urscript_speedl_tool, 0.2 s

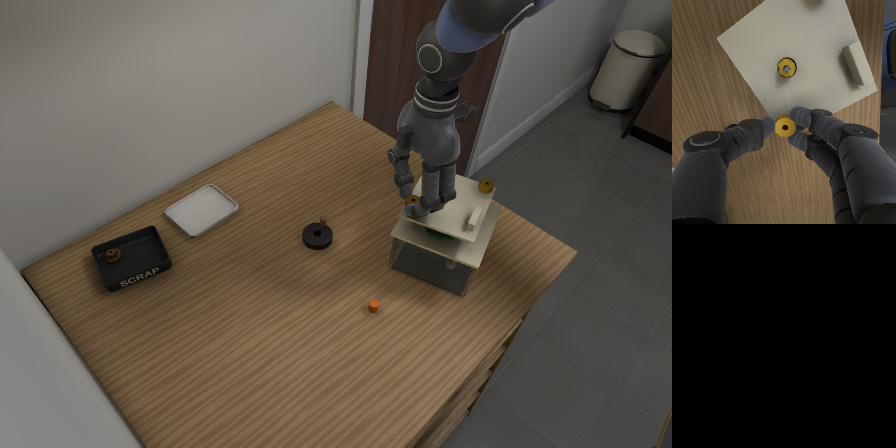R 145 579 584, -1 100 0, 48 1 -88, 15, tips 0 -21 176, 15 16 178, -15 16 177. Base. Camera 754, 2 74 67, 100 -3 0

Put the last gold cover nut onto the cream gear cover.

speedl(in_tool([0.001, 0.005, -0.003, -0.03, 0.02, 1.83]), a=5)
rq_move(255)
set_thumb([0.000, 0.000, 0.000])
set_index([0.000, 0.000, 0.000])
set_middle([0.000, 0.000, 0.000])
set_base([0.000, 0.000, 0.00])
